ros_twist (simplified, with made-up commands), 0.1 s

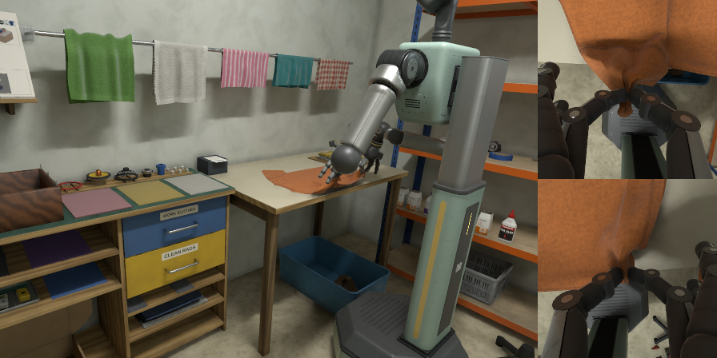R 401 -172 823, 29 0 -96, -1 -100 -1, 1, tips 0 -13 143, 23 78 145, 0 6 144, -23 77 145. L 351 121 858, 34 0 -94, -1 -100 0, 0, tips 0 11 143, 23 -78 145, 0 -6 143, -23 -77 146. Base. Camera -583 1369 1286, 71 -64 -29, -66 -75 6

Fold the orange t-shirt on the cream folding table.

right_twist: {linear: {x: 0.041, y: -0.001, z: 0.021}, angular: {x: 0.00, y: 0.00, z: 0.00}}
right_gripper: {position: 0.000}
right_thumb: {thumb_x: 0.000, thumb_y: 0.000, thumb_z: 0.000}
right_index: {index_x: 0.000, index_y: 0.000, index_z: 0.000}
right_middle: {middle_x: 0.000, middle_y: 0.000, middle_z: 0.000}
right_ring: {ring_x: 0.000, ring_y: 0.000, ring_z: 0.000}
left_twist: {linear: {x: 0.089, y: -0.006, z: 0.063}, angular: {x: 0.00, y: 0.00, z: 0.00}}
left_gripper: {position: 0.000}
left_thumb: {thumb_x: 0.000, thumb_y: 0.000, thumb_z: 0.000}
left_index: {index_x: 0.000, index_y: 0.000, index_z: 0.000}
left_middle: {middle_x: 0.000, middle_y: 0.000, middle_z: 0.000}
left_ring: {ring_x: 0.000, ring_y: 0.000, ring_z: 0.000}
cmd_vel: {linear: {x: 0.000, y: 0.000}, angular: {z: 0.00}}
